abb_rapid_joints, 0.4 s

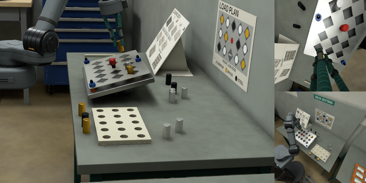R joints 39 -87 26 78 -35 78 58, 520 194 1005, 26 -1 -97, -45 -89 -11, 24. Torso joints 696. Base. Camera 224 -1792 1483, 18 93 -33, 98 -18 5
MoveAbsJ [38.7,-87.2,26.4,78.1,-34.7,78.5,57.8], vmax, fine, tool0;
g_MoveTo 24.3;
Set_torso [695.9];
Set_base [0.0,0.0,0.0];

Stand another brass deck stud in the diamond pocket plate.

MoveAbsJ [40.0,-88.0,27.4,79.3,-33.8,75.5,58.6], vmax, fine, tool0;
g_MoveTo 14.6;
